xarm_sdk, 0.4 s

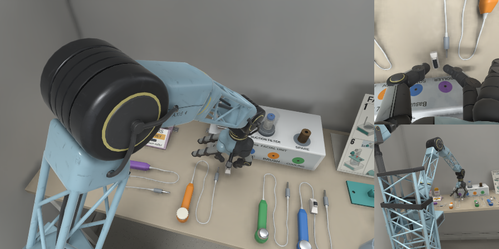R 664 -138 58, 6 7 -100, -15 99 6, 31, tips 0 -28 176, 30 125 157, 0 26 178, -30 125 157. Camera 163 -264 831, 56 34 -75, 52 -86 -1
arm.set_servo_cartesian([664.3, -137.8, 58.1, 176.7, 3.8, -171.8])
arm.set_gripper_position(174)
arm.move_thumb(0.0, -28.2, 176.0)
arm.move_index(30.3, 124.8, 156.9)
arm.move_middle(0.0, 26.3, 177.6)
arm.move_ring(-30.3, 124.6, 157.1)

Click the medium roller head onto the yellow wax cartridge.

arm.set_servo_cartesian([663.5, -137.4, 32.3, 176.7, 3.9, -171.8])
arm.set_gripper_position(58)
arm.move_thumb(0.0, -21.2, 174.0)
arm.move_index(30.3, 123.4, 158.5)
arm.move_middle(0.0, 17.3, 175.2)
arm.move_ring(-30.3, 123.3, 158.6)
